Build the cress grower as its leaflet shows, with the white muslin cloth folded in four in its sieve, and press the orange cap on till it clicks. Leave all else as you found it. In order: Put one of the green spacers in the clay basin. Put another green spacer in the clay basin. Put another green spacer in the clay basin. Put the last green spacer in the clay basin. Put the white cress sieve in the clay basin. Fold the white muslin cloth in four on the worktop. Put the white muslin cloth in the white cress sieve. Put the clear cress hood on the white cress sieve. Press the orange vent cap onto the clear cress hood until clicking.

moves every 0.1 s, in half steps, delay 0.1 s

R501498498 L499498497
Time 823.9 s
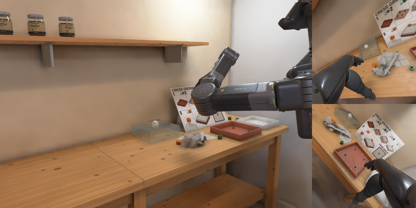C510 R661570589500600500419500559096t515488623i521606624m504606625r487607622l472604602e722462548 L560545547500600500581500441096t515512623i521394624m504394625r487393622l472396602e544535474

B503499495
B510495483
R498498499 B520490467
B530486452
B537482440
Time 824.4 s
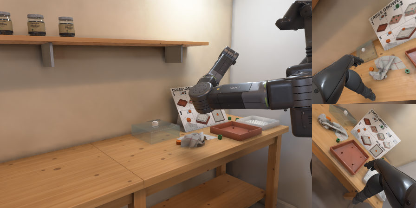C510 R666570593500600500423500564096t515488623i521606624m504606625r487607622l472604602e724462548 L564544558500600500577500436096t515512623i521394624m504394625r487393622l472396602e542535483

B541479433
B542478431
L503496497 B541479432
B537482438
B530485449
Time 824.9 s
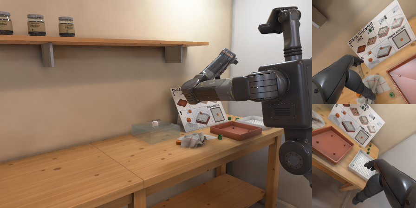C510 R688570610500600500441500581096t515488623i521606624m504606625r487607622l472604602e732462551 L580545601500600499559500419096t515512623i521394624m504394625r487393622l472396602e541535531

B521489464
B512494480
hold
hold
hold
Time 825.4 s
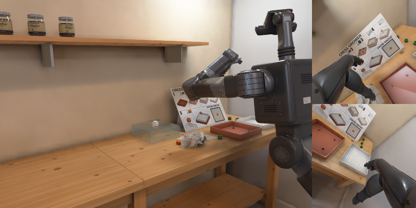C510 R697570614500600500449500586096t515488623i521606624m504606625r487607622l472604602e737462551 L589545614500600500551500414096t515512623i521394624m504394625r487393622l472396602e544535554

hold
hold
hold
hold
hold
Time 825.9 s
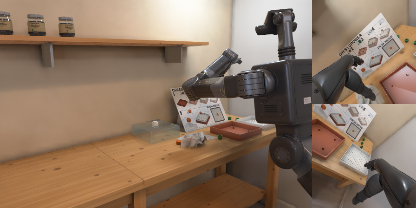C510 R697570614500600500449500586096t515488623i521606624m504606625r487607622l472604602e737462551 L588545614500600500551500414096t515512623i521394624m504394625r487393622l472396602e544535553

hold
Li501500500r500508501l500501501
Li502500500m501500500r500538496l502520507
Li502500500m502500500r502563471l505552498
Lr502554450l507562471
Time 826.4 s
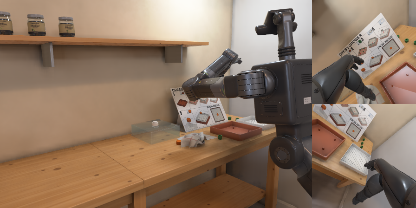C510 R697570614500600500449500586096t515488623i521606624m504606625r487607622l472604602e737462551 L588545614500600500551500414096t515512623i522395624m504394625r487419621l473408608e544535553

Lr502527451l505541452
Lr501505473l502514464
Ll500501485
Lr500499497l501500498
L498512490500502500500t500495501i501509501m500506500l501499496e490500494
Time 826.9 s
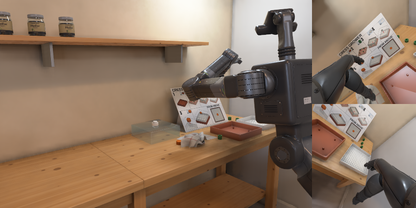C510 R697570614500600500449500586096t515488623i521606624m504606625r487607622l472604602e737462551 L588545614500600500551500414096t515512623i523394624m506394625r490460568l478462564e544535553

L499534478500508500500t500489501i501514501m500511500e469500479
L495558464500514500500t500489501i500514500m500512500e449500464
L496574454500518500500t500488500i500511500m500512500l500500499e439496454
L496584446500520498500t500488500i500512500m500512500e438496450
L496588444500520498500t500487500i500506500m500512500e446512448
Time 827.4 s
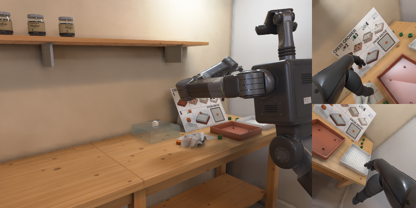C510 R697570613500600500449500586096t515488623i521606624m504606625r487607622l472604602e737462551 L588558607499600500542500409072t515498624i524412625m506409625r490459566l479461560e535535547

L496588446500520498500t500494500i500505500m500505500
L496586448500520500500t500496500m500505500
L496588446500522500500t500498500i500502500m500501500
L496588446500522500500t500491499i500505499m500505499r500500498l500500498
L496584448500520498500t500499500i500501500m500501500r501500500l500500499
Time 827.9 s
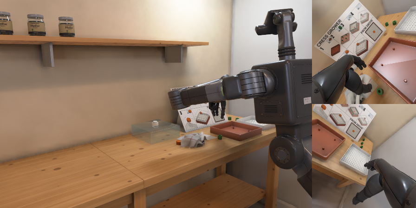C510 R697570614500600500449500586096t515488623i521606624m504606625r487607622l472604602e737462551 L587581593500600501524501403054t515488624i524420625m506419625r490459566l479461560e524543533

L498580452500518498500i500499500r500500501
L497568464500514500500l501500501
L499554480500508500500t500501500
L498534492
L498516496
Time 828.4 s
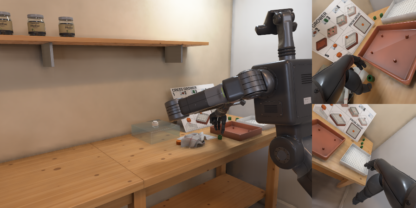C510 R697570613500600500449500586096t515488623i521606624m504606625r487607622l472604602e737462551 L587599585500600500512500401052t515487624i524420625m506420625r490460566l479461560e520554521

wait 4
L498498500
L496498500
hold
hold
hold
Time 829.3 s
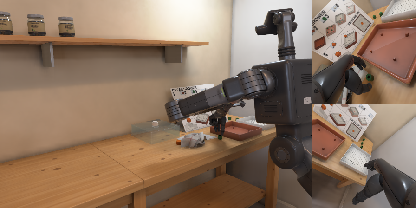C510 R697570613500600500449500586096t515488623i521606624m504606625r487607622l472604602e737462551 L586600585500600500512500401052t515487624i524420625m506420625r490460566l479461560e520555520

L500514498t500495500i500505500m501505500
L502530498
L502538498t500495500i500505500m500505500
L500534500t500496500i500505500m500505500
L498520498t500496500m500505500
Li500504500m500505500
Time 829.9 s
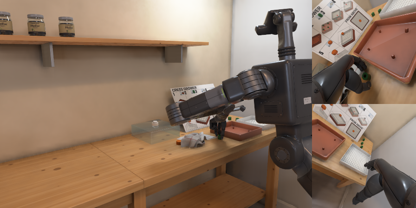C510 R697570613500600500449500586096t515488623i521606624m504606625r487607622l472604602e737462551 L587606585500600500512500401040t515481624i524426625m506426625r490460566l479461560e521559519

L500500498t500496500i500504500m500505500
Lt500496500i500504500m500505500
Lt500496500i500504500m500505500
Lt500496500i500504500m500505500
Lt500495500i500504500m500505500
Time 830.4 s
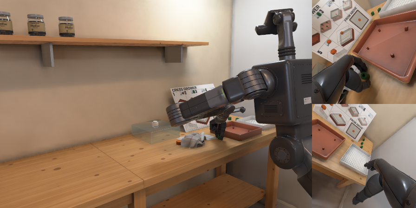C510 R697570613500600500449500586096t515488623i521606624m504606625r487607622l472604602e737462551 L587607584500600500512500401029t515477624i524432625m506434625r490460566l479461560e521559518

Lt500495500i500504500m500505500
Lt500494500i500504500m500505500
Lt500494500i500504500m500505500
Lt500499499i500504500m500500499
Lt500499499i500505500m500499499
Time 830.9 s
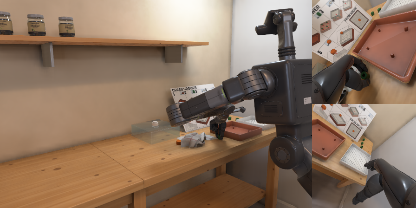C510 R697570613500600500449500586096t515488623i521606624m504606625r487607622l472604602e737462551 L587607584500600500512500401019t515473625i524438625m507440626r490460566l479461560e521559518

L500486500i500505500
L504458500500502500500t500494499i499501499m500502499r500500499
L516428505500506500500t501489498i499502499m500505499r500500498l500500498
L536410507500510500500t501490498r500500497l500500497e508456550
L562418510500518500500t501490498r500500497
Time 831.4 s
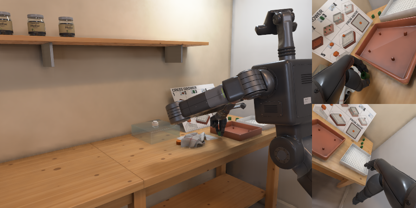C510 R697570613500600500449500586096t515488623i521606624m504606625r487607622l472604602e737462551 L588600585500600500511500401018t515472624i524440625m507439625r490460566l479461559e521556521

L584444515500524500500r500500497l501499497
L593490517500526500500i499504498m499505498r500500497
L587536517500524500500r500500497l501499498
L566562510500520500500t500490498r500500497l500500498e543532527
L538560505500512500500m500506498l500500498e526528509
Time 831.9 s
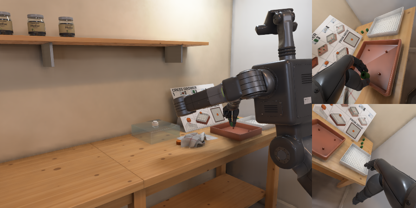C510 R697570614500600500449500586096t515488623i521606624m504606625r487607622l472604602e737462551 L608592589500600500492500400017t515471624i524440625m506439625r490460561l479460555e532554537

L516542503t501488497i499505499r500499497l500500498e512520498
L504520500l500499498e504512496
Lm500506497r500499498
Lr500499498l500499499
hold
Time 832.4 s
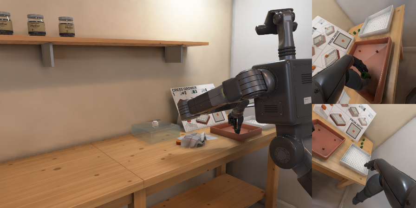C510 R697570613500600500449500586096t515488623i521606624m504606625r487607622l472604602e737462551 L614601590500600500486500401017t515471625i523440626m506439626r490459557l478459552e535558538

L498500500
L500508498t500488497r500499499
L500516496
L500522496
L498522500
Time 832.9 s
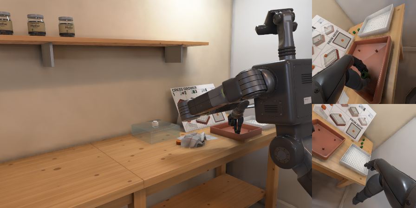C510 R697570613500600500449500586096t515488623i521606624m504606625r487607622l472604602e737462551 L614603589500600500486500401017t515471625i523440625m507439625r490458556l478459551e536559537

L498514500
hold
hold
hold
Ri501500500r500492501l500499501
Ri502500500m501500500r500462496l502480507
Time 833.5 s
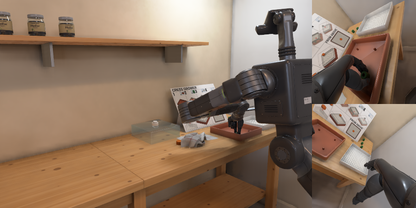C510 R697570613500600500449500586096t515488623i521606624m504606625r487607622l472604602e737462551 L614606589500600500486500401017t515471625i523440625m507440625r490457556l478459551e536561536

Rm502500500r502437471l505448498
Ri502500500m502500500r502447450l507438471
Rr502474451l505459452
Rr501495473l502486462
Rl500500482
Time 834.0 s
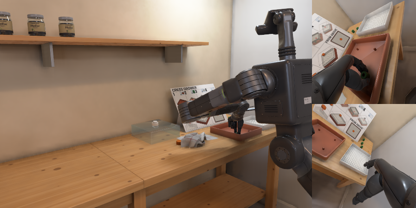C510 R697570613500600500449500586096t515488623i524605624m506606625r489540571l479538570e737462551 L614606589500600500487500401017t515471625i523440625m507440625r490457556l478459551e536561536

hold
R490502512500494500500t500505501i500492501m500494500r500500498 Lt500494498i500503499m500503499
R473510531502484498500t500511501i500486501m500489500 L498498500t499500500i500501500m500501500
R456520551504474498500t500511501i500486500m500488500 L498496500t500501500i500499500m500499500
R446524564506468498500t500512500i500489500m500488500 L498494500t500501500i500498500m500498500
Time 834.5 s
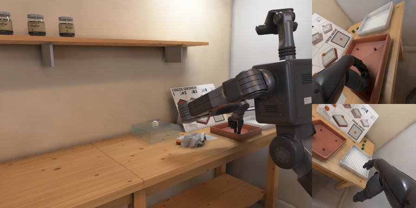C510 R694572617501600501443500582086t515496624i524594626m506598625r490540566l478539560e737463556 L614606589500600500487500401018t515473625i524439626m507439625r490457556l478459551e536561536

R440526572508464496500t500512500i500488500m500488500 L496480500t500502500i500497500m500497500
R437526574508464496500t500513500i500494500m500488500 L492456498500502498500t500502500i500497500m500497500
R438526572508464498500t500506500i500495500m500495500 L468440497502502496500t500507500i500490500m500491500r500500503l500501502
R440524570508464498500t500504500i500498500m500495500 L432440496504502492500t500504500r500501504l501502505e435458458
R440524570508464498500t500502500m500499500l501501499 L404444495506502488500i500494500r500502507e416454427
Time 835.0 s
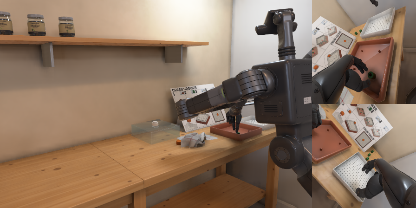C510 R679579636502600506420498560057t515511624i524582625m506583625r490540566l478539560e732471581 L609597590501600501486501401030t515477625i524432626m507432625r490458557l478459552e533557536

R438524570508462498500t500509499i499495499m500495499r500501498l501501498 L392446492506502486500l500501503e417454407
R438526572508462498500t500501500i500499500m500499500r500501500l501500500 L390446492504504486500m500499500r500500503l500500502
R442526572508462498500i500501500r500500501 L390446494504504488500r500500502l500500502
R442526572508464498500l500500501 L400452495504502488500r500500502
R440524574508464498500t500499500i500501500 L416458495504502490500l500500502
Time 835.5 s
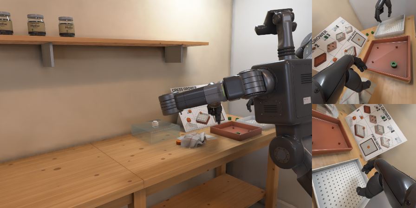C510 R663586655502599512405498531051t515514624i524580625m506580625r490540566l479539560e719480601 L582584589512599506484507402035t515479625i524428626m507428625r490459564l478461558e513545513

R440524572508462498500 L444472496504502494500r500500502
R440524572506462498500 L472484497
R442526572508462498500e430566548 L492496498500500498500
R442524570508464498500e437576544
R456526555506472498500e447572532
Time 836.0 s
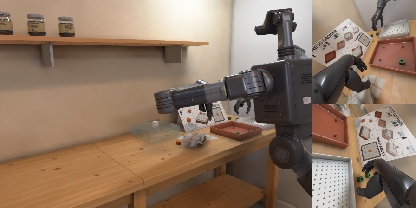C510 R648594674499598518400499498052t515513624i524580625m506580625r490540566l479539560e700494616 L573579588517598507483510402035t515479625i524428626m507428625r490459566l478461559e508540501

R473530529504484498500e465556521
R490528510e486538512
R496512502e494516504
hold
hold
